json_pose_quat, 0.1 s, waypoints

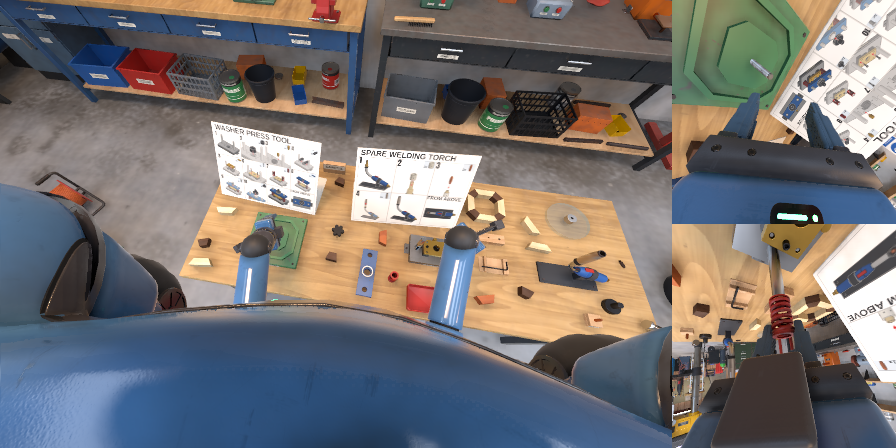R 474 -376 161, 42 -49 -76, 77 64 0, 28. L 421 282 137, 63 12 -77, 71 31 63, 65. Base. Camera 91 10 923, 43 7 -90, 17 -99 0
{"right": {"position": [0.474, -0.376, 0.161], "rotation": [0.312, 0.399, 0.850, -0.144], "gripper": 0.028}, "left": {"position": [0.421, 0.282, 0.137], "rotation": [0.238, 0.532, 0.775, 0.244], "gripper": 0.065}, "base": [0.000, 0.000, 0.000]}

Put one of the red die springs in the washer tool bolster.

{"right": {"position": [0.474, -0.376, 0.155], "rotation": [0.312, 0.401, 0.849, -0.146], "gripper": 0.000}, "left": {"position": [0.421, 0.281, 0.137], "rotation": [0.239, 0.533, 0.774, 0.244]}}
